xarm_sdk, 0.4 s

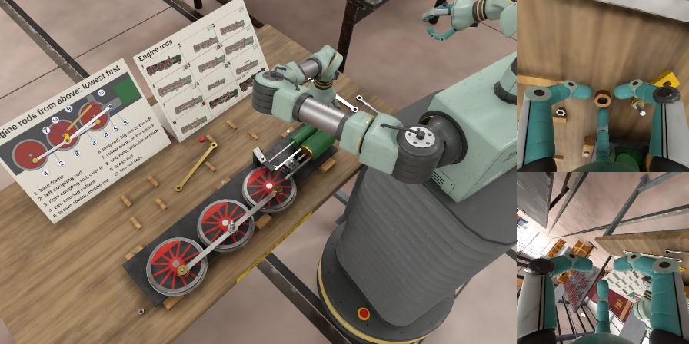R 469 -313 211, 74 36 -57, -53 83 -16, 34, tips 0 -25 133, 22 13 133, -21 12 133. L 470 98 4, 0 0 -100, -61 -79 0, 37, tips 0 27 133, 23 -13 133, -23 -13 133. Base. Camera -203 748 1071, 46 -28 -84, -53 -85 0
right.set_servo_cartesian([468.7, -313.0, 210.9, -164.6, 53.4, -135.2])
right.set_gripper_position(201)
right.move_thumb(0.0, -25.0, 132.5)
right.move_index(21.5, 12.5, 132.9)
right.move_middle(-21.2, 12.3, 132.9)
left.set_servo_cartesian([470.0, 98.0, 3.6, -179.9, 0.0, -37.9])
left.set_gripper_position(224)
left.move_thumb(0.0, 26.9, 132.8)
left.move_index(23.0, -13.4, 132.8)
left.move_middle(-23.1, -13.4, 132.8)
base.move(0.0, 0.0, 0.0)

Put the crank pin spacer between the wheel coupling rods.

right.set_servo_cartesian([468.6, -313.3, 210.9, -164.5, 53.4, -135.2])
right.set_gripper_position(204)
right.move_thumb(0.0, -24.4, 132.7)
right.move_index(21.4, 12.5, 132.9)
right.move_middle(-21.0, 12.8, 133.0)
left.set_servo_cartesian([470.1, 97.7, 2.8, -179.9, -0.1, -37.9])
left.set_gripper_position(149)
left.move_thumb(0.0, 20.1, 132.8)
left.move_index(16.7, -9.7, 132.8)
left.move_middle(-16.7, -9.7, 132.8)
base.move(-0.1, 0.0, 0.0)
